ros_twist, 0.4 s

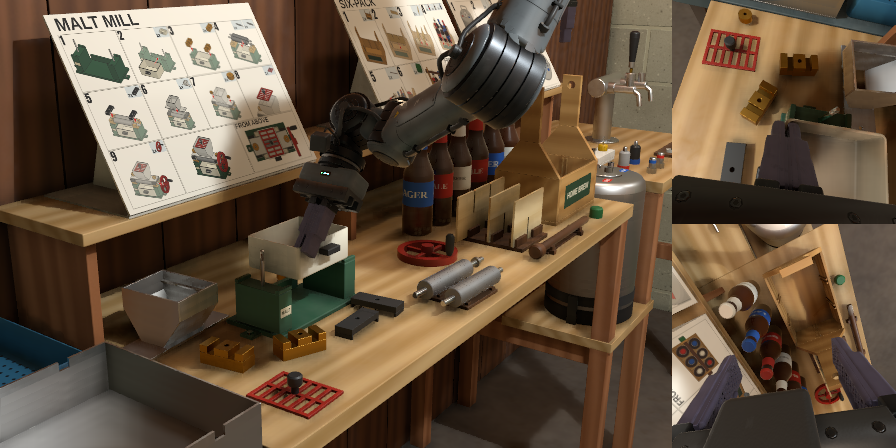R 396 -419 1174, 2 2 -100, -98 22 -2, 94. L 377 429 930, -1 61 -79, 100 1 0, 2. Base. Camera -347 1329 1332, 57 -76 -30, -80 -60 0

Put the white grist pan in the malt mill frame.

right_twist: {linear: {x: 0.000, y: 0.000, z: 0.000}, angular: {x: 0.00, y: 0.00, z: 0.00}}
right_gripper: {position: 0.094}
left_twist: {linear: {x: 0.001, y: -0.002, z: -0.107}, angular: {x: 0.00, y: 0.00, z: 0.00}}
left_gripper: {position: 0.000}
cmd_vel: {linear: {x: 0.000, y: 0.000}, angular: {z: 0.000}}
